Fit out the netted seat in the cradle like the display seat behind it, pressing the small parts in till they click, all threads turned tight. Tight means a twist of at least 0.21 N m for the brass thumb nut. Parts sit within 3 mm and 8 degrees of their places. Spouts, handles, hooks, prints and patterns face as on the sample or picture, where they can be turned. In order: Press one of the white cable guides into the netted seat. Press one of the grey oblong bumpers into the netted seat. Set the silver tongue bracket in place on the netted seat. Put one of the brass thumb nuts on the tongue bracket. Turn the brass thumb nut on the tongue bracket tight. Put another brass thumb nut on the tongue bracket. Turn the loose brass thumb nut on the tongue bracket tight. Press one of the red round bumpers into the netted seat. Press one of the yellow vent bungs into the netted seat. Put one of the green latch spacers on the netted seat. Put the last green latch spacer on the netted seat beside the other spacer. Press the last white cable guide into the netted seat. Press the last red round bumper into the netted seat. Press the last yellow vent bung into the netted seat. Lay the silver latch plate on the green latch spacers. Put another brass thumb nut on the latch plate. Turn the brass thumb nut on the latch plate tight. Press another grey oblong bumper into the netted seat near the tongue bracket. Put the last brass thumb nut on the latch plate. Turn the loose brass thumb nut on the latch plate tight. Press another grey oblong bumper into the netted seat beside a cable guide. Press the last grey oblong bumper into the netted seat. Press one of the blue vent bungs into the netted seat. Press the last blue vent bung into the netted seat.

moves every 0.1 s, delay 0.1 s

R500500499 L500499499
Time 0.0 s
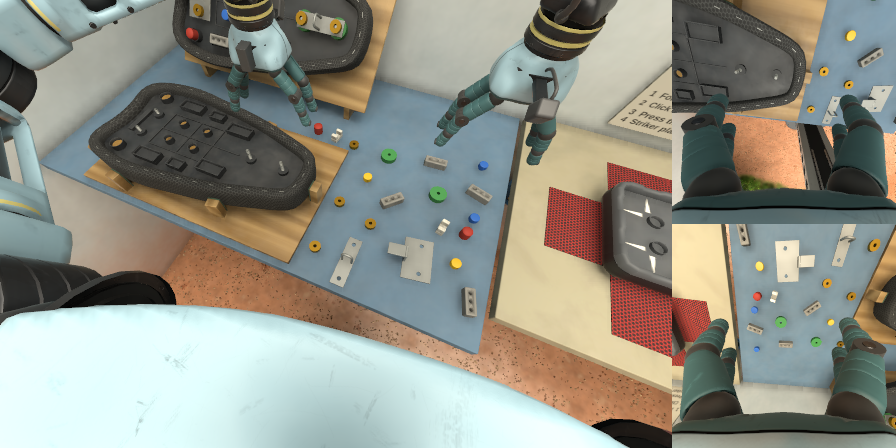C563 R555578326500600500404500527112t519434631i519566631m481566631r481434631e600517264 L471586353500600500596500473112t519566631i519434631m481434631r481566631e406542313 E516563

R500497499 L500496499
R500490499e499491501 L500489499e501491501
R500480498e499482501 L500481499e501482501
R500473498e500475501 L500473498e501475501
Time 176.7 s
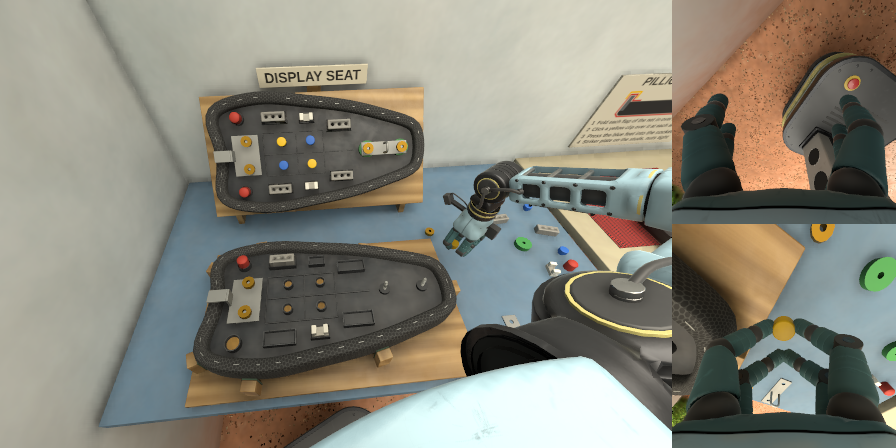C550 R572643351500600501576499566016t518484629i519516630m481504627r481495627e609553295 L427744197500600500554500584112t519566631i519434631m481434631r481566631e428615180 E471550

R420475481499473501500
R418483480499473501500
R417490480499473501500t500524489m500474482r500526482
R417494480500473500500e464523544
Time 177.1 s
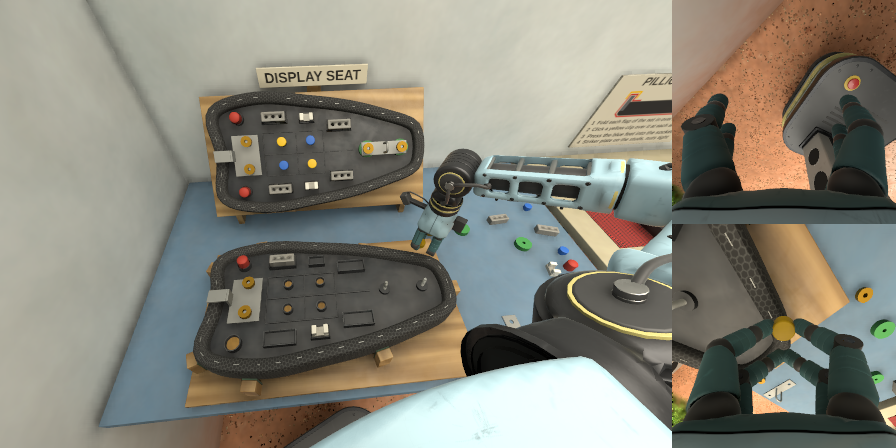C550 R546635346500600500552500585016t518484629i519516630m481504627r481495627e604558305 L427744197500600500554500584112t519566631i519434631m481434631r481566631e428615180 E471550

R417496480500473500500e456521546
R417496480500473500500
R417497480500473501500t500523489i500463477m500475483r500525483
R417497480500473501500
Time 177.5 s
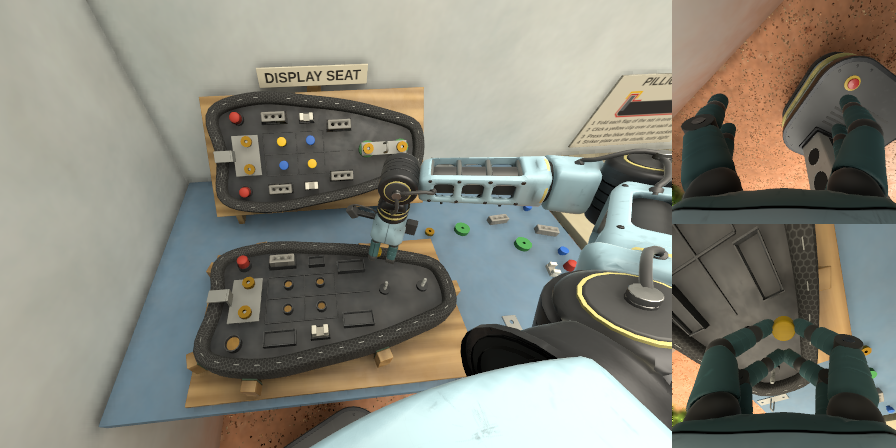C550 R519634340501600500524500597016t518484630i519516630m481504627r481495627e588565320 L427744197500600500554500584112t519566631i519434631m481434631r481566631e428615180 E471550

R417497479500473501500i500464477m500476483
R417497479500473501500t500522490r500524484
R422497480500474501500i500464478m500476484
R430498482500477501500
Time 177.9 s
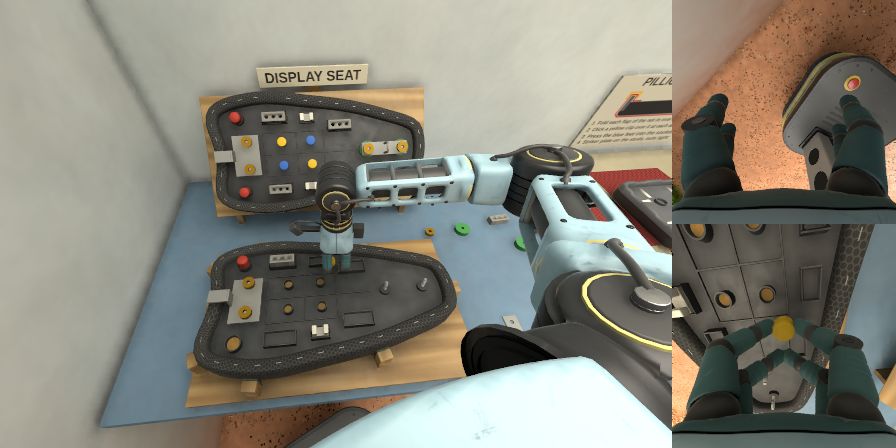C550 R492634333501600500494500600016t518484630i519516630m481504627r481495627e565571329 L427744197500600500554500584112t519566631i519434631m481434631r481566631e428615180 E471550

R446504486500482501500
R465514490500489501500
R482520494
R493520497
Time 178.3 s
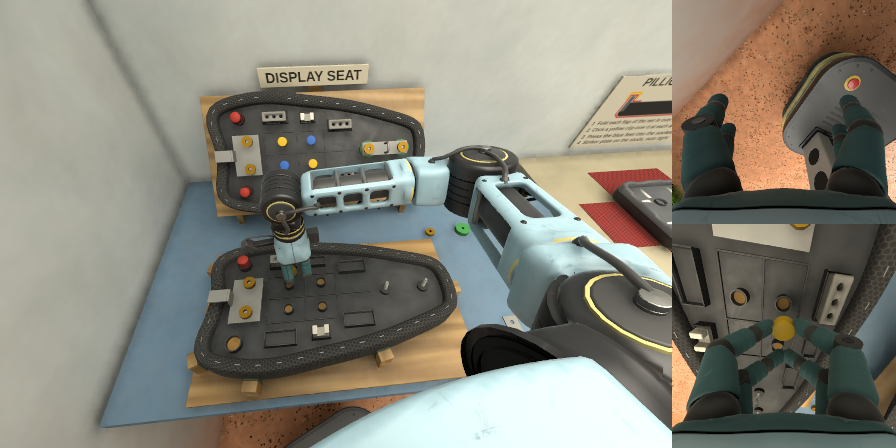C550 R476636329501600499475501597016t518484630i519516630m481505627r481495627e551573331 L427745197500600500554500584112t519566631i519434631m481434631r481566631e429615180 E471550

R499514499
R500509500
hold
hold
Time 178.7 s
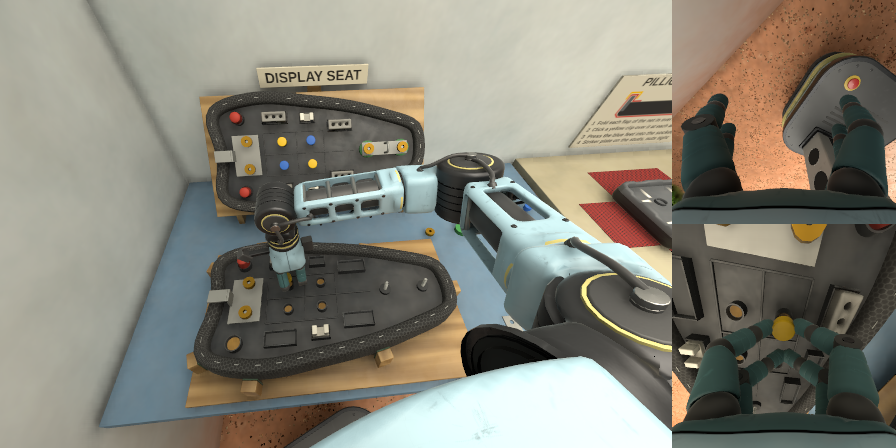C550 R474641329500600500474501597016t518484630i519516630m481505627r481495627e550575330 L427744197500600500554500584112t519566631i519434631m481434631r481566631e428615180 E471550

hold
hold
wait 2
R503499499
hold
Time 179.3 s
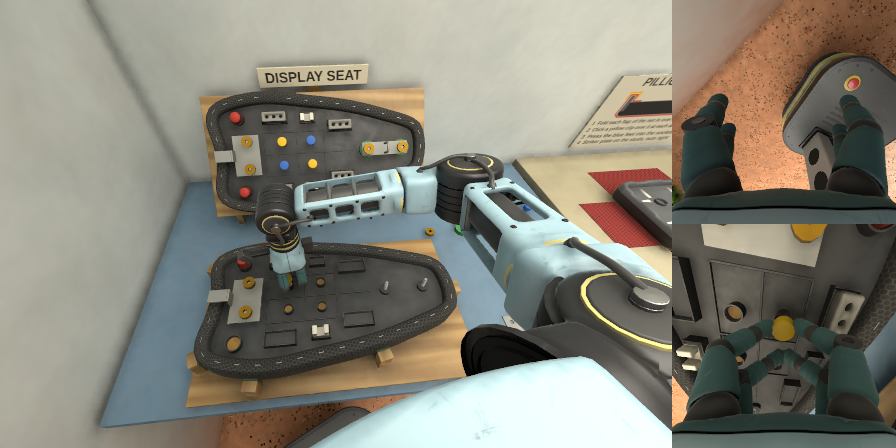C550 R474641329500600500474500597016t518484630i519516630m481505627r481495627e550575330 L427744197500600500554500584112t519566631i519434631m481434631r481566631e428615180 E471550

hold
hold
R501500500
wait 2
R501501500
R501502500
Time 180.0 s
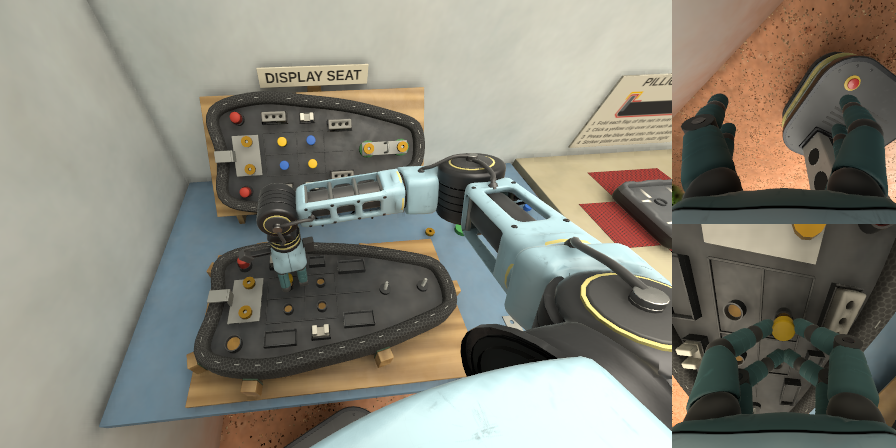C550 R475641329500600500474500597016t518484630i519516630m481505627r481495627e550575330 L427744197500600500554500584112t519566631i519434631m481434631r481566631e428615180 E471550

R500503500
R500503499
R500503499
R501504499
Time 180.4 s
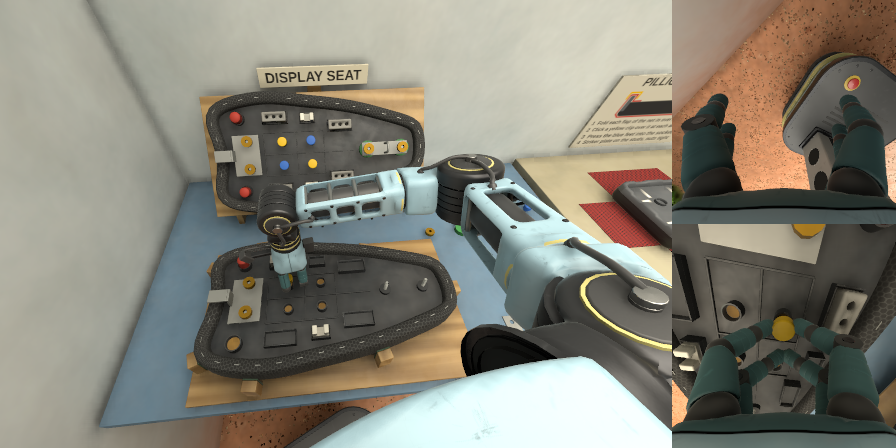C550 R475642329500600499474501597016t518484630i519516630m481505627r481495627e550575330 L427744197500600500554500584112t519566631i519434631m481434631r481566631e428615180 E471550

R501505499
R501506500t501525487i499460471m500472478r500528479
R501507500t501533480i499452457m500464466r500537466
R501508500t500534478i500452454m500463463r500538463
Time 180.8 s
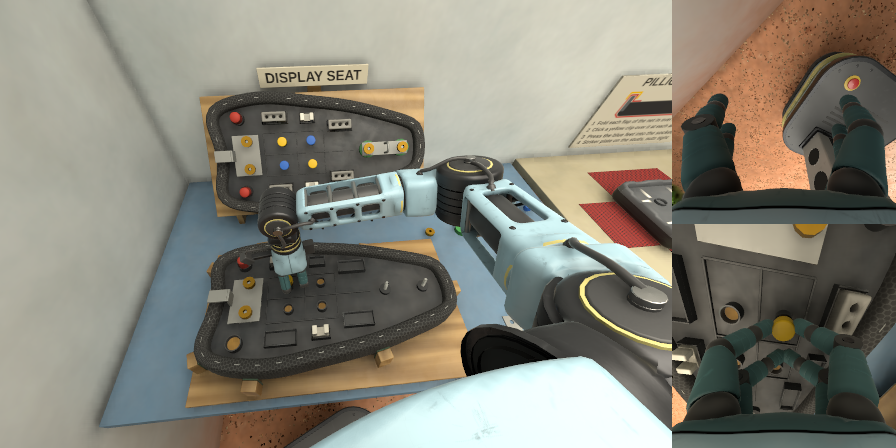C550 R474643329500600500474500597016t518484629i519516630m481504627r481495627e550576330 L427744197500600500554500584112t519566631i519434631m481434631r481566631e428615180 E471550

R501510499t500535478i500451454m500462463
R501512499
R502514500t500534479
R502515500t499535476i500452456
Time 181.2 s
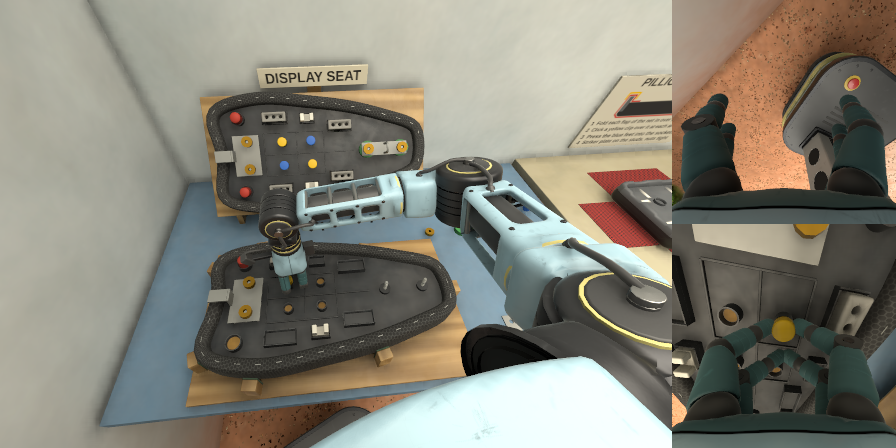C550 R474644330499600500474500597015t519484629i519515630m481504627r481495627e550577331 L427745198500600500554500584112t519566631i519434631m481434631r481566631e428615181 E471550

R502515500
R501514500
hold
Rt501534478
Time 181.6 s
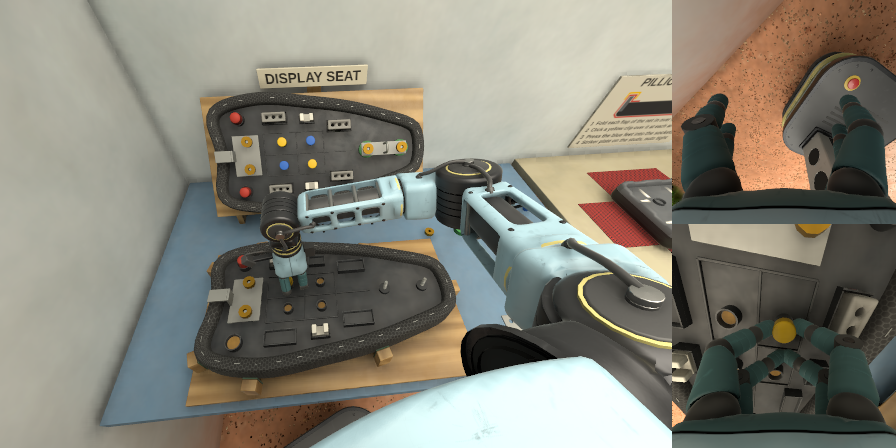C550 R474646330498600500474500597015t518485628i519516630m481504627r481495627e550577331 L427745198500600500554500584112t519566631i519434631m481434631r481566631e428615181 E471550

R502512501
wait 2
R502509501
R502505501t500532481i500452460m500464466r500536467
R502502501t500528485i500457468m500469474r500531474
R502499501t500520492i500467482m500477485r500523485
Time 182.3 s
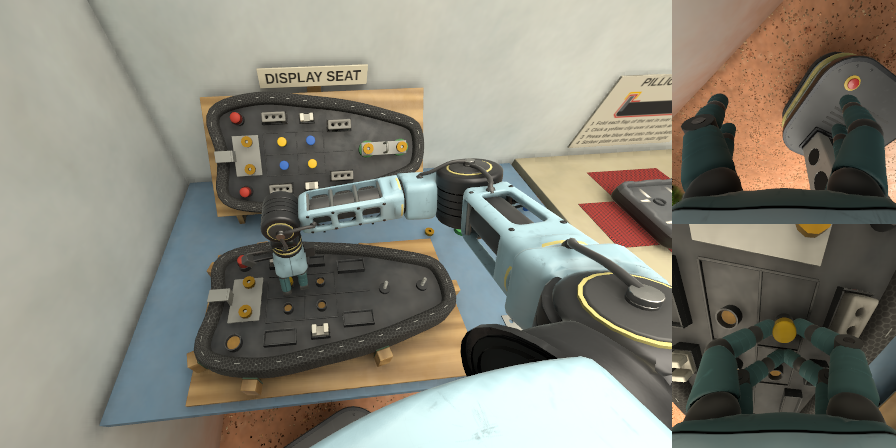C550 R474645330498600500474500597015t518485628i519516630m481504627r481495627e550577330 L427745198500600500554500584112t519566631i519434631m481434631r481566631e428615181 E471550

Rt500507498i500488496m500492496r500508496
Rt500500499i500501500m500501500r500499500
R501500500t500498499i500503500m500503500r500497500
Rt500497500i500504500m500504500r500496500
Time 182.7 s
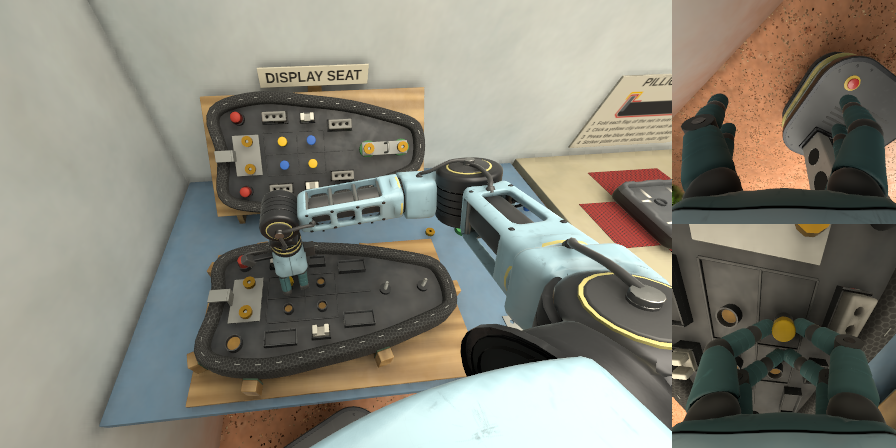C550 R475645329500600499474500597019t518482629i519518630m481506627r481493627e550577330 L427744197500600500554500584112t519566631i519434631m481434631r481566631e428615180 E471550

Rt500498500
hold
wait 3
R501499499
R501494499i500501500m500508502r500493502
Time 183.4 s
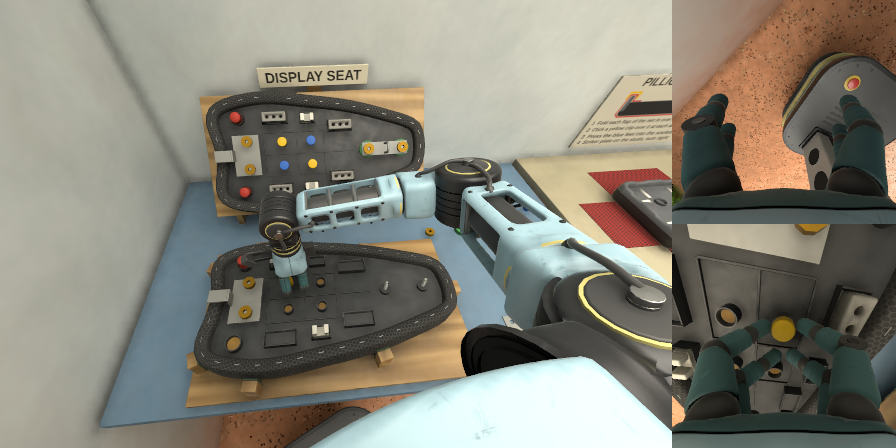C550 R475645329500600500474500597025t518480629i519521630m481510627r481490627e550577330 L427744197500600500554500584112t519566631i519434631m481434631r481566631e428615180 E471550

R501487499t500499501i500502500m500511502r500490502
R501476500t500497502m500511503r500489503
R501468500i500502501m500508502r500492502
R501468500t500498501
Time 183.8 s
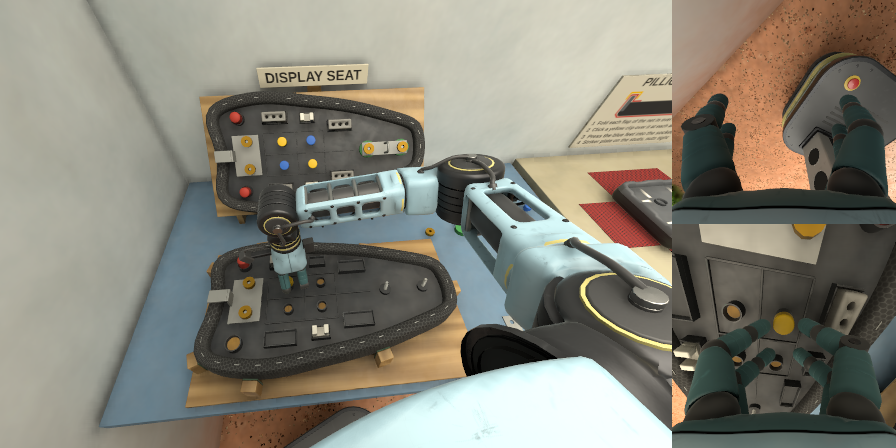C550 R475639329500600500474500597029t518478630i519523631m481520630r481479630e551574331 L427744197500600500554500584112t519566631i519434631m481434631r481566631e428615180 E471550

R501474499m500503501r500497501
R501484499
hold
Rm500501500
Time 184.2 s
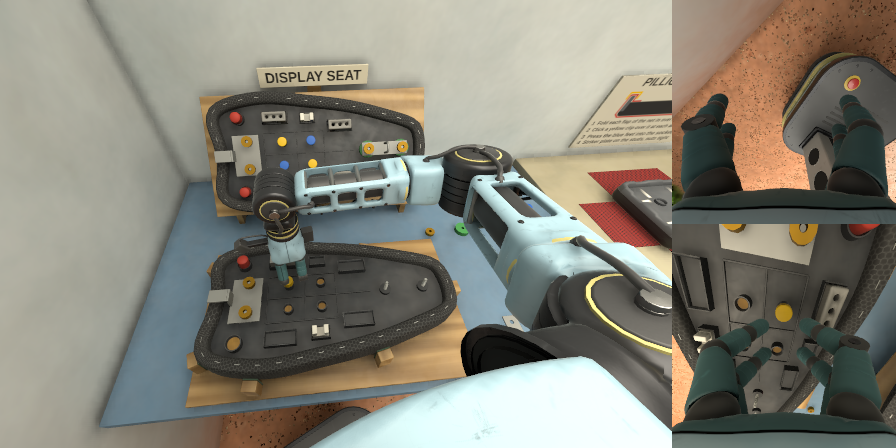C550 R475632329500600500474500597031t518477631i519524631m481523631r481477631e551572331 L427744197500600500554500584112t519566631i519434631m481434631r481566631e428615180 E471550

hold
hold
B497497504
B490488515
B480476530
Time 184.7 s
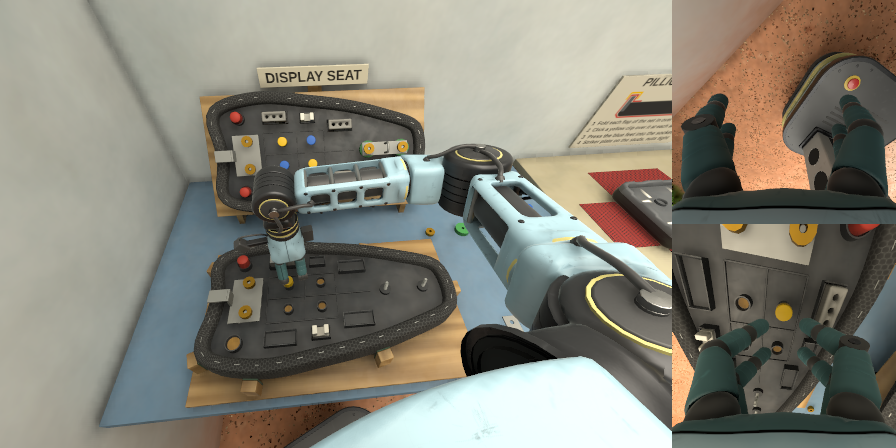C550 R475632329500600499474501597031t518477631i519524631m481524631r481477631e552572331 L428745197500600500554500584112t519566631i519434631m481434631r481566631e431615179 E471550

B472466543
B467460550
B467459550
B470464545
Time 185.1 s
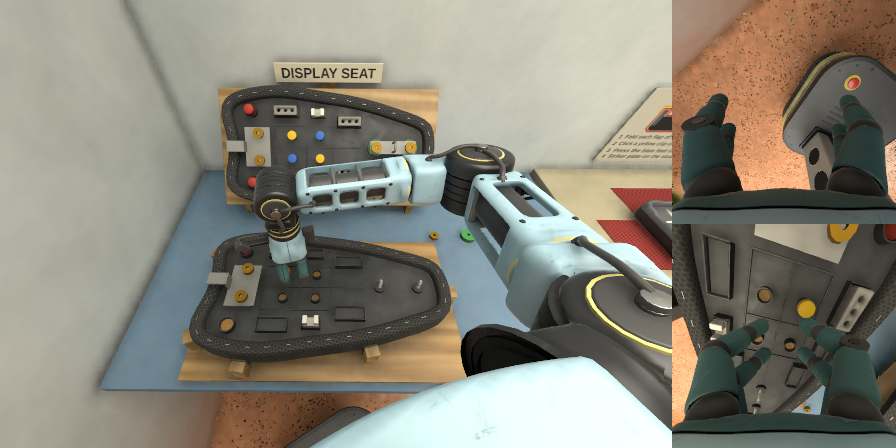C550 R475632329500600500474500597031t518477631i519524631m481524631r481477631e552572332 L427744197500600500554500584112t519566631i519434631m481434631r481566631e432615178 E471550

B477473535
B487484521
hold
hold
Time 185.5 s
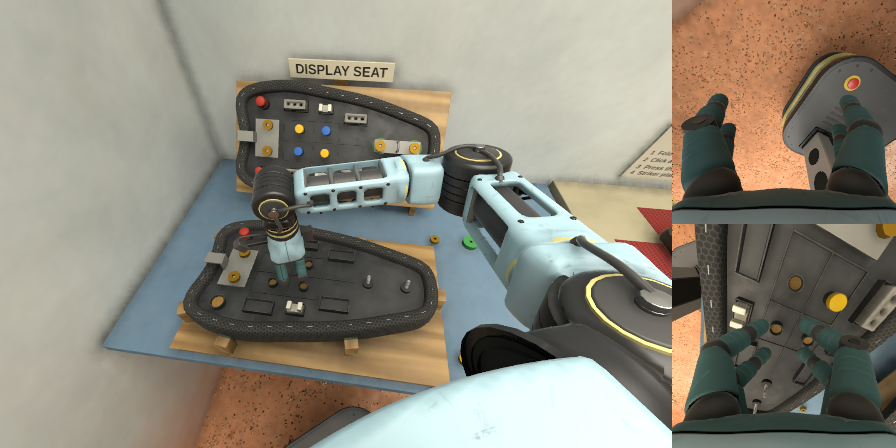C550 R474632329500600500474500597031t518477631i519524631m481524631r481477631e549572332 L426744198500600500554500584112t519566631i519434631m481434631r481566631e426615181 E471550

hold
hold
hold
hold
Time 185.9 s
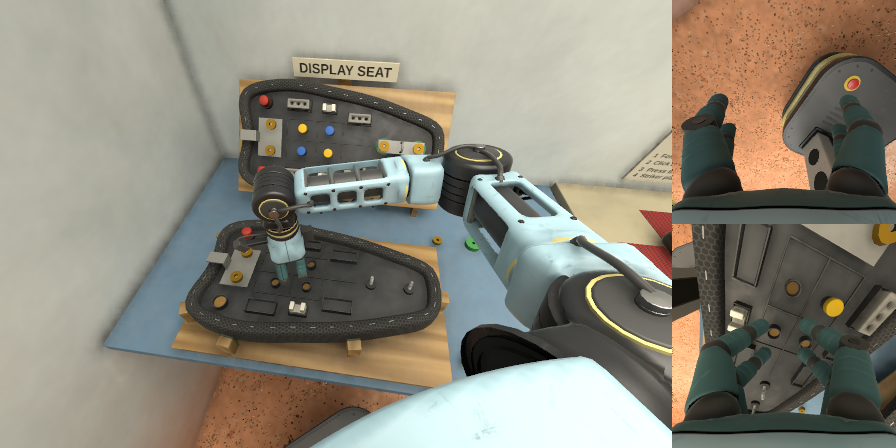C550 R475632329500600499474501597031t518477631i519524631m481524631r481477631e552572331 L427745197500600500554500584112t519566631i519434631m481434631r481566631e429615180 E471550

hold
hold
hold
hold
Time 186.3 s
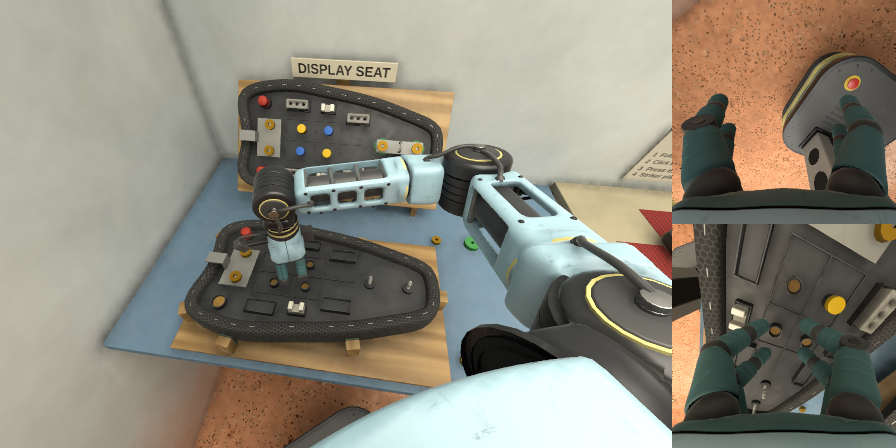C550 R475632329500600500474500597031t518477631i519524631m481524631r481477631e551572331 L427744197500600500554500584112t519566631i519434631m481434631r481566631e428615180 E471550

hold
R506497501500503500500t500493501i500506500m500506500r500493500
R513495504500507500500
R529496509500518500500t500494500
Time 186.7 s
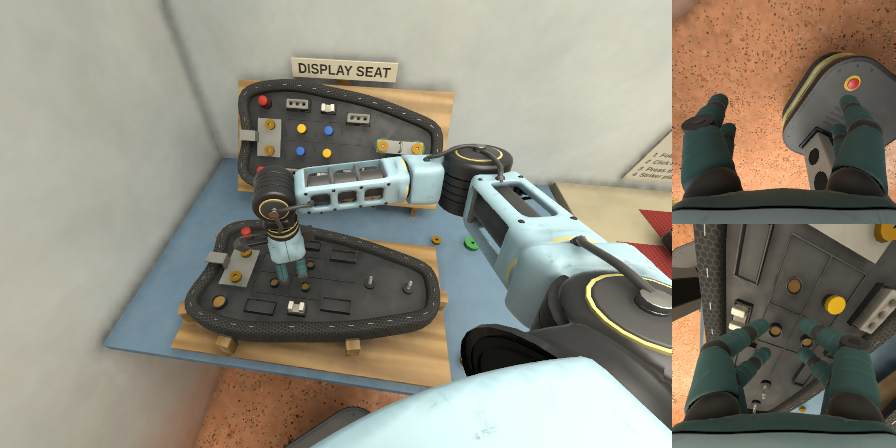C550 R475632329500600500476500597036t518474631i519526631m481526631r481474631e552571331 L427744197500600500554500584112t519566631i519434631m481434631r481566631e428615180 E471550

R546499515500529500500m500503500
R562502520500539500500
R573504523500545500500
R578504525500549500500
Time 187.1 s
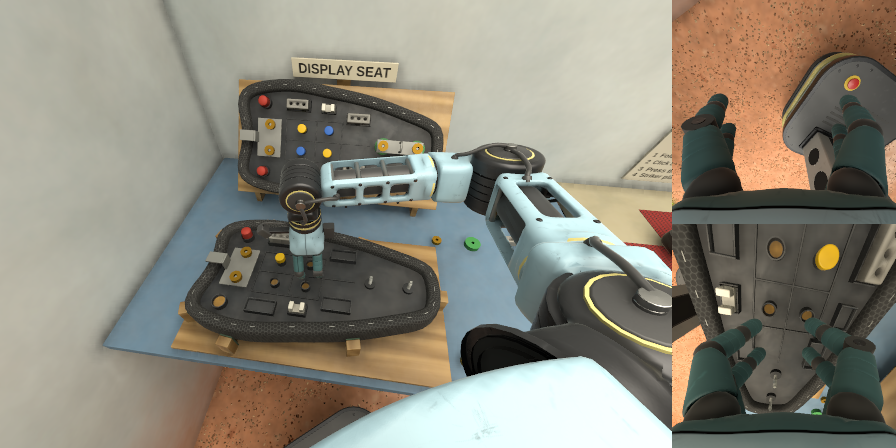C550 R490632334500600500508500600044t518470631i519529631m481530631r481470631e569570328 L427744197500600500554500584112t519566631i519434631m481434631r481566631e428615180 E471550

R579505525500550499500
R579505525500551499500
R579504525500551499500
R579504525500551499500
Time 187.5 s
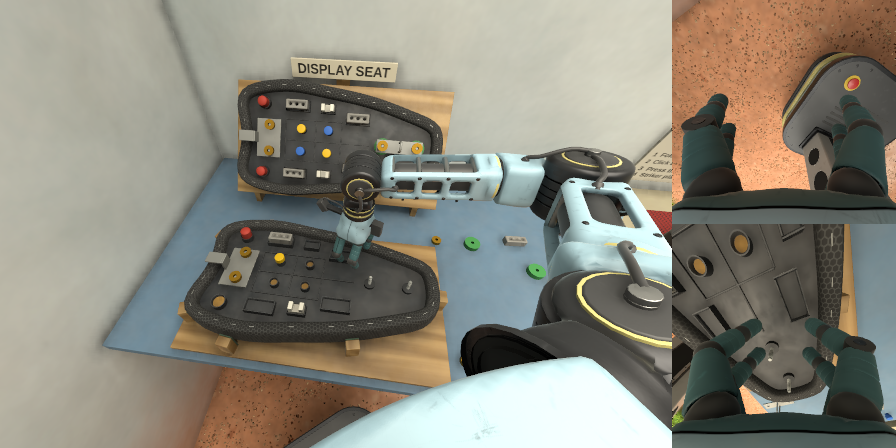C550 R515633343499600500561501579044t518470631i519529631m481530631r481470631e590565318 L427744197500600500554500584112t519566631i519434631m481434631r481566631e428615180 E471550

R579504525500551499500
R579506525500551499500
R579508526500551499500
R579511526501551499500
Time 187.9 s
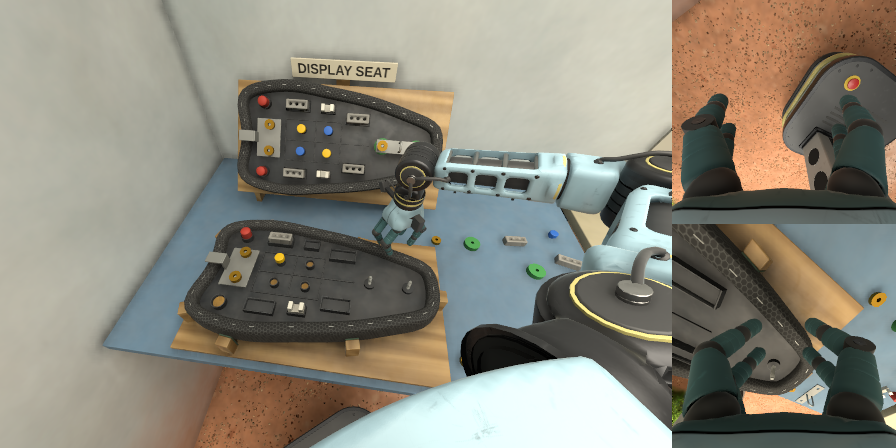C550 R541635351499600499594501533044t518470631i519529631m481530631r481470631e602559307 L427744197500600500554500584112t519566631i519434631m481434631r481566631e428615180 E471550

R578513525501551499500
R578514525501551499500
R578515525500551499500
R578516525500550499500
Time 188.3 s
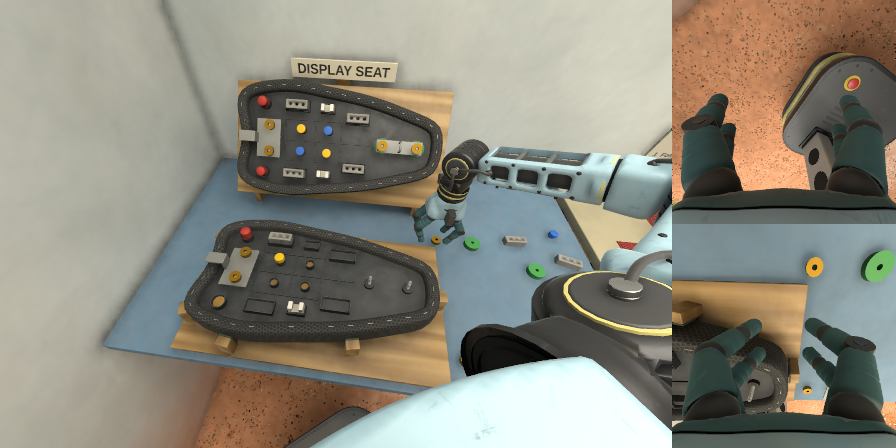C550 R566640360499600500597501476044t518470631i519529631m481530631r481470631e606555301 L427744197500600500554500584112t519566631i519434631m481434631r481566631e428615180 E471550

R577516525500550499500
R571516523501547499500
R562516520501541499500
R545521514501529498500
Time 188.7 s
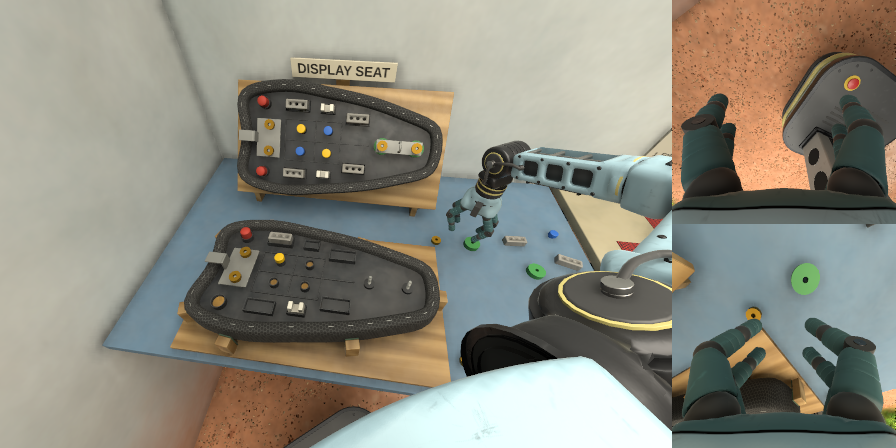C550 R591645368499600499569500428044t518470631i519529631m481530631r481470631e606557302 L427744197500600500554500584112t519566631i519434631m481434631r481566631e428615180 E471550

R527525509501517499500
R512524504500508499500
R503519501
R500512500
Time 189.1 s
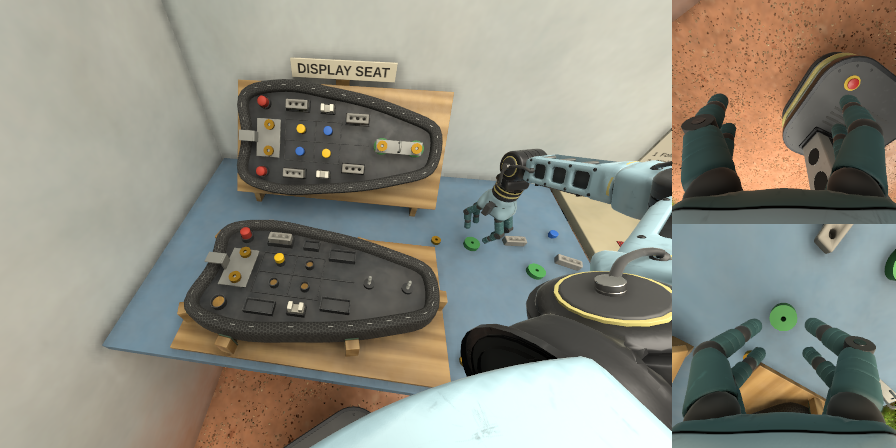C550 R601653371499600499553500415044t518470631i519530631m481530631r481470631e603561305 L427744197500600500554500584112t519566631i519434631m481434631r481566631e428615180 E471550

hold
hold
hold
hold
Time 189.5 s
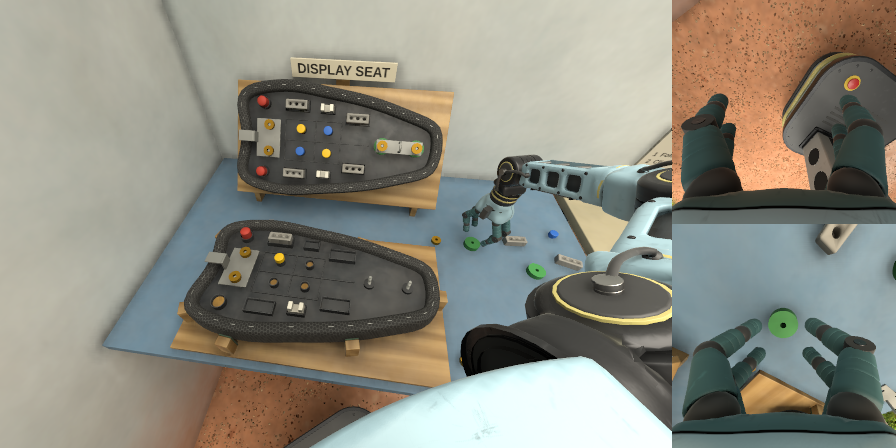C550 R601655371500600499553500415044t518470631i519530631m481530631r481470631e602561306 L427744197500600500554500584112t519566631i519434631m481434631r481566631e428615180 E471550

hold
hold
R498499499
R497499499
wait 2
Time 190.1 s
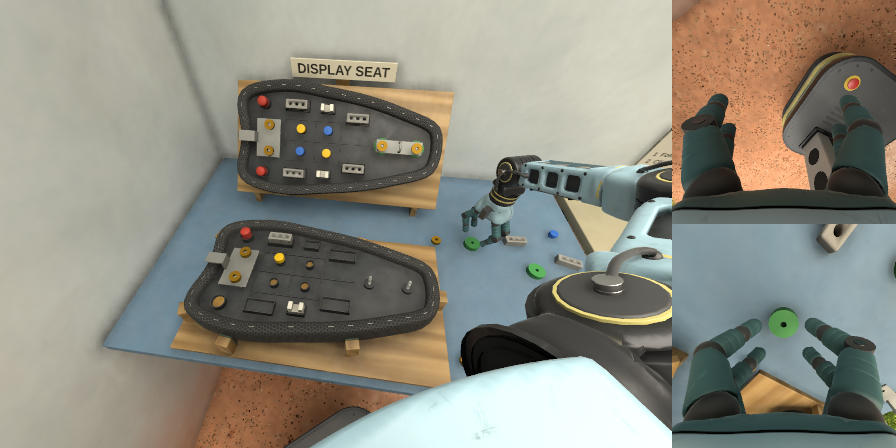C550 R600655371500600499553500415044t518470631i519530631m481530631r481470631e602561306 L427744197500600500554500584112t519566631i519434631m481434631r481566631e428615180 E471550

hold
hold
R499503499
R499508499
R499515499
